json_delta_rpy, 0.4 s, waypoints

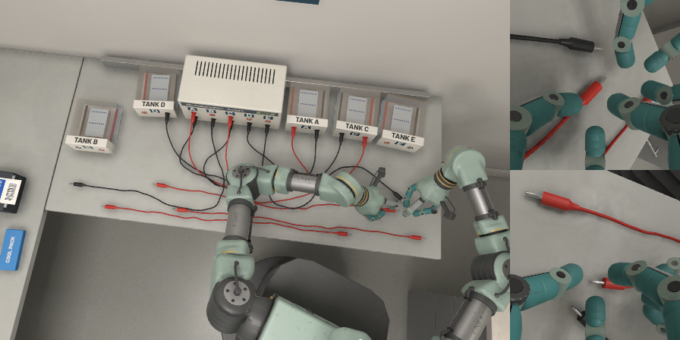R 506 -141 56, -49 9 -87, -5 99 13, 25, tips 0 -20 147, 18 11 147, -18 11 147. L 481 -69 48, 23 -65 -72, 24 -68 69, 25, tips 0 20 147, 18 -10 147, -18 -10 147. Base. Camera 133 201 1242, 22 11 -97, 45 -89 0

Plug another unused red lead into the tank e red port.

{"right": {"position": {"x": -12.5, "y": 2.7, "z": -16.0}, "rotation": {"roll": 0.1, "pitch": 0.1, "yaw": 0.1}, "index": {"index_x": 0.5, "index_y": -0.2, "index_z": 0.2}, "middle": {"middle_x": -0.5, "middle_y": -0.1, "middle_z": -0.1}}, "left": {"position": {"x": 1.8, "y": -8.0, "z": -14.0}, "rotation": {"roll": -0.5, "pitch": 0.1, "yaw": 0.6}, "thumb": {"thumb_x": 0.0, "thumb_y": 0.1, "thumb_z": 0.0}, "index": {"index_x": 0.0, "index_y": -0.1, "index_z": 0.1}, "middle": {"middle_x": 0.1, "middle_y": 0.0, "middle_z": 0.0}}, "base": {"forward": -0.2, "left": 0.3, "turn_left": 0.0}}
